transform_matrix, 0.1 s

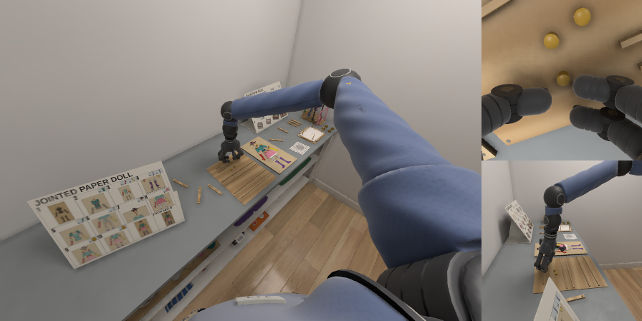R 870 -127 22, 18 0 -98, 0 100 0, 17, tips 0 -20 159, 15 19 160, -15 18 160. Base. Camera 139 -24 723, 70 -16 -69, -22 -97 0
matrix: -0.985 -0.001 0.175 0.870 -0.002 1.000 -0.004 -0.127 -0.175 -0.004 -0.985 0.022; gripper: 0.017; thumb: 0.000 -0.020 0.159; index: 0.015 0.019 0.160; middle: -0.015 0.018 0.160
base: 0.000 0.000 0.000

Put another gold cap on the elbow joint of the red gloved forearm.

matrix: -0.985 -0.002 0.175 0.870 -0.002 1.000 -0.003 -0.126 -0.175 -0.003 -0.985 0.014
